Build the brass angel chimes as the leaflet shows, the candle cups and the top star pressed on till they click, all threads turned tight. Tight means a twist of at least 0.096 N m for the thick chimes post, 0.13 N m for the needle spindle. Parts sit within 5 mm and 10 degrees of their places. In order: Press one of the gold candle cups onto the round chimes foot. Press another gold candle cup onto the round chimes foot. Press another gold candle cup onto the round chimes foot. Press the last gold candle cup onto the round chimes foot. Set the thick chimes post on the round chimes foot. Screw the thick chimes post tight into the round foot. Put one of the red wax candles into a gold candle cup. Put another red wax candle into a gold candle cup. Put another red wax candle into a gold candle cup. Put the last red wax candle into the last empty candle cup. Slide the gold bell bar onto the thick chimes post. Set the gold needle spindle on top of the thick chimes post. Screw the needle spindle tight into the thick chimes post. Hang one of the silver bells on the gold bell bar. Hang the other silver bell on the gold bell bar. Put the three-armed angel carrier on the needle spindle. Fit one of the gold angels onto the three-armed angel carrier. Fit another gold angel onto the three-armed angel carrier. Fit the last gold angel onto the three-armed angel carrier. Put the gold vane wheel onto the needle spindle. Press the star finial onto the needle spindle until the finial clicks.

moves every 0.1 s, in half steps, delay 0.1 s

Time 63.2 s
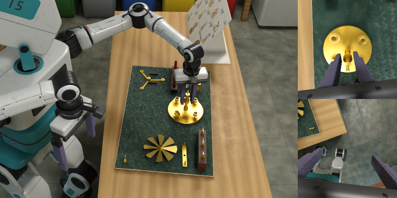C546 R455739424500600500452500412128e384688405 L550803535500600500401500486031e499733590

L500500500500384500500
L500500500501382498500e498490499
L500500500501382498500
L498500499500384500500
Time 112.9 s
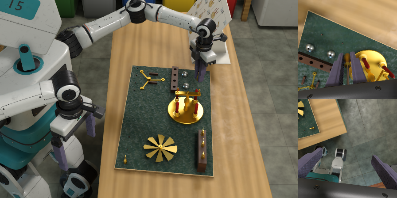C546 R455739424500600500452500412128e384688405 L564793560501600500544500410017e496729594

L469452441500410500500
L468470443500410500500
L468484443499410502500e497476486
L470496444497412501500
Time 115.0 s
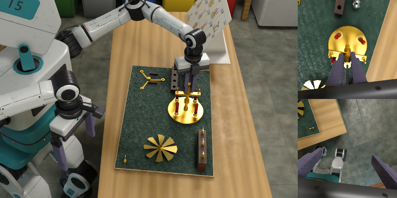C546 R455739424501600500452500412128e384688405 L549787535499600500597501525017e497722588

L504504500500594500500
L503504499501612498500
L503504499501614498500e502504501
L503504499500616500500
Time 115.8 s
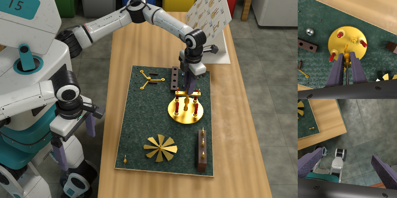C546 R455739424501600500452500412128e384688405 L550787535500600500532500405017e498725588

L502502501500614500500
L502502501500614500500
L502502501498614499500
L502502501498614499500e501504503
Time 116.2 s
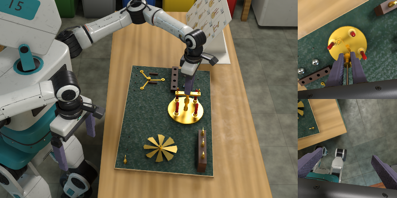C546 R455739424501600500452500412128e384688405 L550787535500600500450500414017e498726589

L502502501500614500500
L501502503500612500500
L501502503500612500500
L503502503500614500500
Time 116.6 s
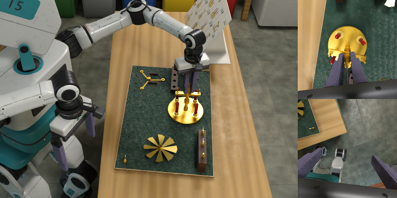C546 R455739424501600500452500412128e384688405 L550787535500600500402500481017e498728589

L503502503500614500500e499502502
L503502503500612500500
L504500501500612500500
L504500501500612500500
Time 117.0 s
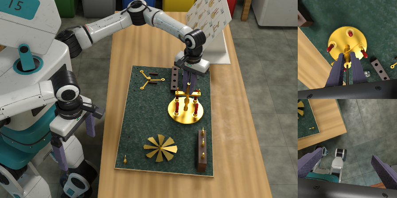C546 R455739424501600500452500412128e384688405 L549787535500600500421500561017e498729589

L504500501500614500500
L504500501500614500500e501502498
L504500501498612499500
L504500501500612500500
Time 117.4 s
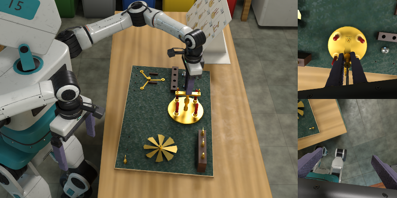C546 R455739424501600500452500412128e384688405 L549787535500600500484500599017e499730589

L504500501500606500510
L504500500498570499500e500496500
L504500500500530500500
hold
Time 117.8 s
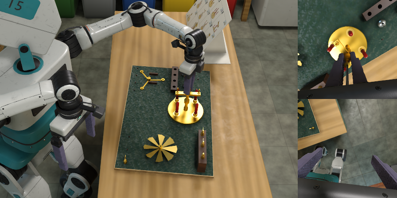C546 R455739424501600500452500412128e384688405 L550787535500600500554500584023e499731589

hold
hold
hold
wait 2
L500500500498452499500
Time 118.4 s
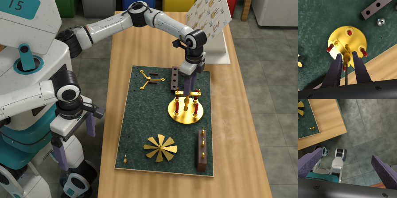C546 R455739424500600500452500412128e384688405 L550787535499600500555500584027e499730589

L500500500500402500500
L500500500500384500500
L500500500500384500500
L499500502500384500500e497492501
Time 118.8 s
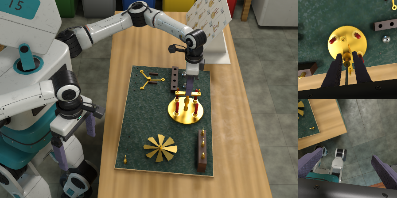C546 R455739424500600500452500412128e384688405 L550787535500600500501500600027e499730589

L500500500500384500500
L501498498500384500500
L500500500500384500500
L499500502500382500500e497492501
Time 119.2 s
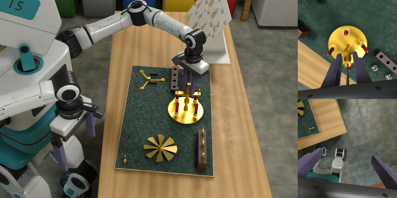C546 R455739424500600500452500412128e384688405 L550787535500600500424500565027e499729589

L500500500500382500500
L501500498500384500500
L500500500500384500500
L500500500500384500500e498490499
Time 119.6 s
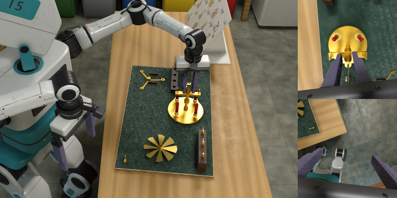C546 R455739424501600500452500412128e384688405 L550787535500600500401500483027e498728589

L500500500500384500500
L500500500500384500500
L500502500500382500500
L500500500500382500500e496490499
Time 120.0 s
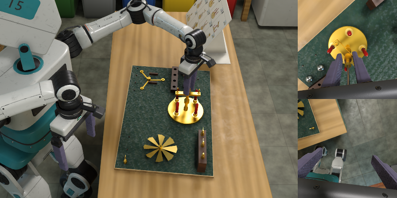C546 R455739424501600500452500412128e384688405 L550787535500600500450500413027e498726589

L500500500500384500500
L500498500500384500500
L500500500500384500500
L500500500500384500500
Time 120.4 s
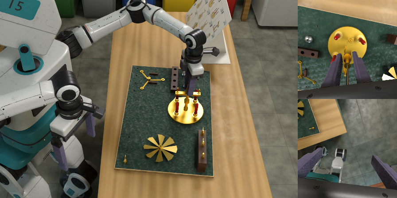C546 R455739424500600500452500412128e384688405 L550787535500600500535500406027e498725589

L500500500500384500500e497486497
L500500500500384500500
L500500500500382500500
L500500500500382500500
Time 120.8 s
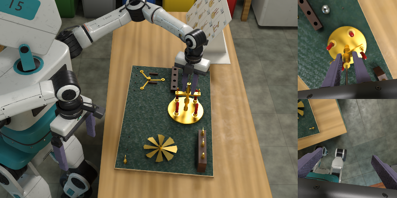C546 R455739424501600500452500412128e384688405 L550787535500600500594500466027e497723588

L500500500500392500473
L500500500499430502500
L500500500499470502500
hold
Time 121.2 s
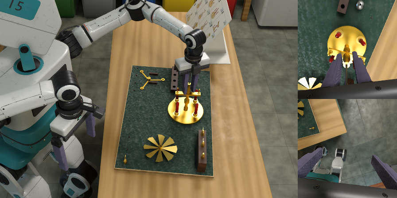C546 R455739424501600500452500412128e384688405 L550787535500600500592500538023e497722588

L502500501501498498500
hold
hold
hold
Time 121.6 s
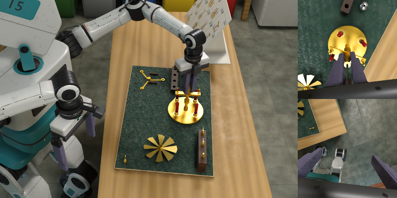C546 R455739424501600500452500412128e384688405 L550787535500600500591500542017e497722588

hold
L502500501500550500500
L504500501500598500500e503502497
L504500501500616500500
L504500501501616498500
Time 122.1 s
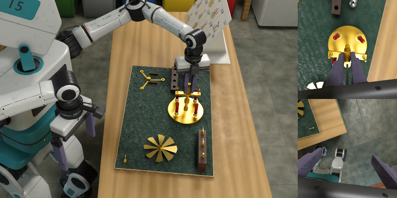C546 R455739424501600500452500412128e384688405 L550787535499600500600501508017e497722588

L504500501501616498500
L504500501500618500500
L504500501500618500500e499504502
L504500501501618498500
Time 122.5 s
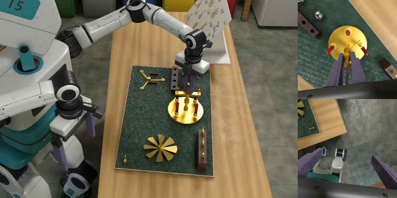C546 R455739424501600500452500412128e384688405 L549787535499600500570501429017e498725588

L504500501501618498500
L504500501498616499500
L504500501498616499500
L504500501501618498500e499502502
